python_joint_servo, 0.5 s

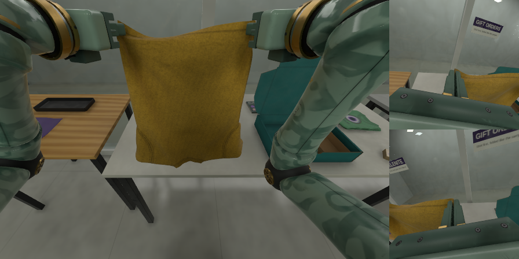R joints 63 -3 -12 133 57 -134 58, 512 -123 529, 95 26 -14, 27 -96 1, 3. L joints 71 28 -25 135 69 -119 79, 508 160 528, 96 -24 -14, -24 -97 -1, 2. Torso joints 343. Base. Head 0 43. Camera 144 0 585, 73 0 -68, 0 -100 0
right.servo_j([1.092, -0.061, -0.212, 2.315, 0.989, -2.336, 1.019])
right.gripper.move(0.003)
left.servo_j([1.238, 0.494, -0.435, 2.352, 1.201, -2.084, 1.371])
left.gripper.move(0.002)
torso.move(0.343)
base.move(0.000, 0.000, 0.000)
head.move(-0.001, 0.749)

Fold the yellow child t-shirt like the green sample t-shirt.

right.servo_j([1.094, -0.064, -0.210, 2.318, 0.994, -2.343, 1.022])
right.gripper.move(0.001)
left.servo_j([1.240, 0.495, -0.434, 2.355, 1.205, -2.088, 1.375])
left.gripper.move(0.001)
base.move(-0.011, 0.000, 0.001)
